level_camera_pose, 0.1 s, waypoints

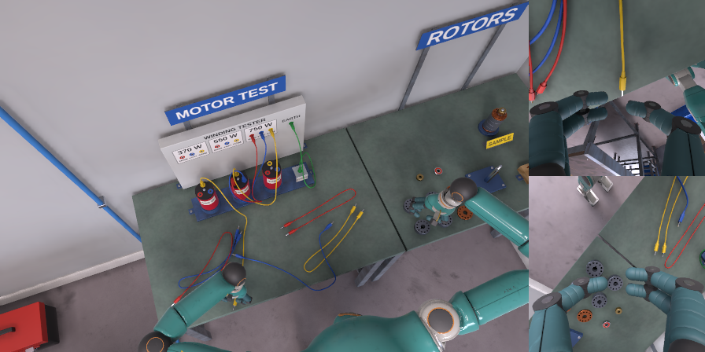R 459 1356 480, -22 98 2, -87 -20 45, 22, tips 0 -20 130, 12 19 130, -12 19 131. L -189 1488 234, -14 98 -16, 95 9 -29, 22, tips 0 20 130, 12 -19 130, -12 -19 130. Base. Camera 1548, -5 90 43, 100 5 0
R615839370478598502413480545022t500500500i500500500m500500500 L453872309486598484595509471022t500500500i500500500m500500500 B500500500

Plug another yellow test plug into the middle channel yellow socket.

R614839370478598502413480545022 L453876308486598483595509471022t500500499
